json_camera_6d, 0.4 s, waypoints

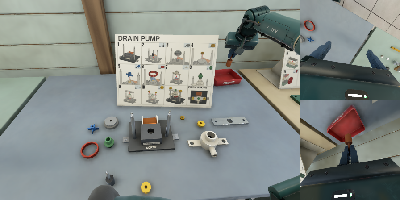R 387 -212 696, 12 33 94, -97 -15 18, 6. L -436 66 301, 0 74 67, -96 18 -20, 110. Base. Head -16 42. Camera 1264, 0 -75 -67
{"right": {"position": [0.387, -0.212, 0.696], "rotation": [-0.203, 0.931, -0.302, -0.971, -0.152, 0.183], "gripper": 0.006}, "left": {"position": [-0.436, 0.066, 0.301], "rotation": [0.271, 0.642, -0.717, -0.962, 0.181, -0.202], "gripper": 0.110}, "base": [0.000, 0.000, 0.000], "head": [-0.274, 0.729]}

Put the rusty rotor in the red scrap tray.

{"right": {"position": [0.395, -0.174, 0.741], "rotation": [-0.218, 0.930, -0.295, -0.967, -0.165, 0.193], "gripper": 0.000}, "left": {"position": [-0.436, 0.066, 0.301], "rotation": [0.271, 0.642, -0.717, -0.962, 0.181, -0.202], "gripper": 0.110}, "base": [0.000, 0.000, 0.000], "head": [-0.274, 0.729]}
